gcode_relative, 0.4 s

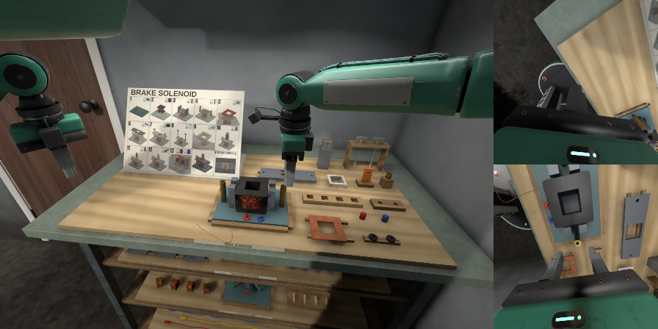R 408 -314 139, 1 0 -100, 99 -15 1, 50. L 378 194 177, 1 -1 -100, 64 -77 1, 0. Base. Camera -66 -195 448, 86 -2 -50, -3 -100 0

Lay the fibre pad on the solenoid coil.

T1 G91 G1 X-46.8 Y-57.9 Z-26.3 A0.0 B0.0 C0.0 S91.3
T2 G91 G1 X-0.3 Y-0.3 Z0.2
